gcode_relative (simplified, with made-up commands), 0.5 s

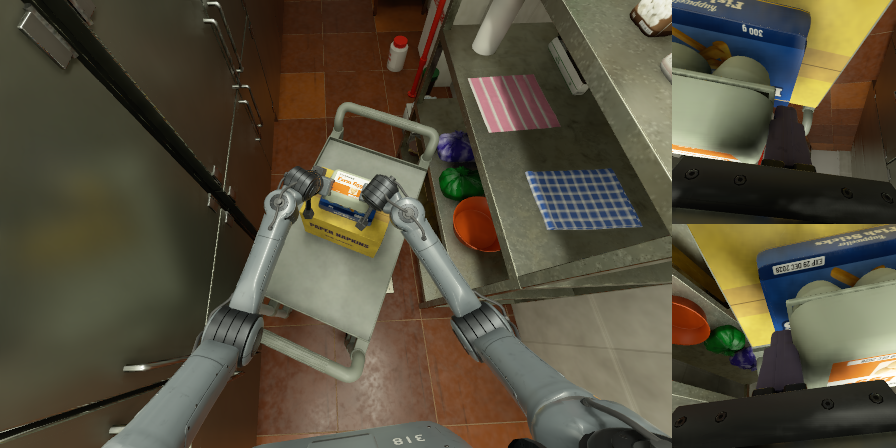R 566 -176 1153, 36 -16 -92, 46 89 3, 0. L 650 -26 1155, 48 -31 -82, 50 86 -4, 0. Base. Camera 216 -7 1878, 37 -4 -93, -12 -99 0

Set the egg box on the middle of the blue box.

T1 G91 G1 X6.0 Y-6.4 Z-19.8 A0.0 B0.0 C0.0 S0.3
T2 G91 G1 X5.3 Y-6.9 Z-20.2 A0.0 B0.0 C0.0 S0.5
